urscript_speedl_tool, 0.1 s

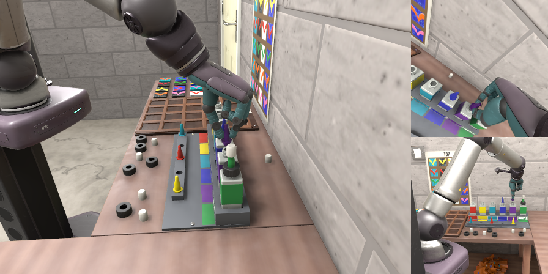R 33 231 452, 0 100 0, 100 0 4, 2, tips 15 33 124, 16 55 126, 7 45 63, -10 42 56, -22 42 51. Base. Camera 370, -2 47 88, 100 4 0

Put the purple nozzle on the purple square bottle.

speedl(in_tool([-0.007, 0.005, 0.018, 0.00, 0.00, 0.00]), a=5)
rq_move(255)
set_thumb([0.000, 0.000, 0.000])
set_index([0.000, 0.000, 0.000])
set_middle([0.000, 0.000, 0.000])
set_ring([0.000, 0.000, 0.000])
set_little([0.000, 0.000, 0.000])
set_base([0.000, 0.000, 0.00])
